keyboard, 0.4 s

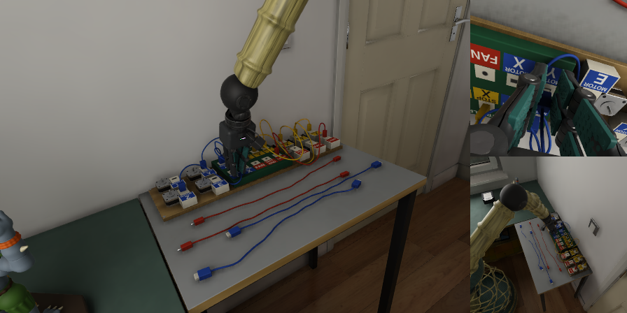R -43 385 694, -14 95 26, -88 0 -48, 16. Base. Camera 1174, -5 46 89, 99 11 0

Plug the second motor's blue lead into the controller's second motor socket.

> f15 l1 x16
